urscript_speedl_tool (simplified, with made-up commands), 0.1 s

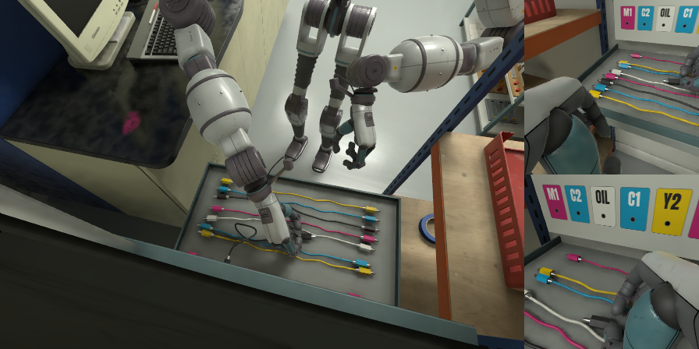R 50 723 186, 54 84 -3, -7 1 -100, 5, tips 24 40 133, 26 77 135, 9 54 93. L 189 696 412, -41 89 -21, -45 1 89, 17, tips 24 -32 133, 25 -84 135, 9 -55 93. Base. Camera 1539, -7 88 46, 100 7 0

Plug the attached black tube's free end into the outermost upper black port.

right: speedl(in_tool([-0.024, 0.016, 0.045, 0.00, 0.03, -0.01]), a=5)
right: rq_move(244)
right: set_thumb([0.000, 0.000, 0.000])
right: set_index([0.000, 0.000, 0.000])
right: set_middle([0.000, 0.000, 0.000])
left: speedl(in_tool([0.000, 0.000, 0.000, 0.00, 0.00, 0.00]), a=5)
left: rq_move(218)
left: set_thumb([0.000, 0.000, 0.000])
left: set_index([0.000, 0.000, 0.000])
left: set_middle([0.000, 0.000, 0.000])
set_base([0.000, 0.000, 0.00])
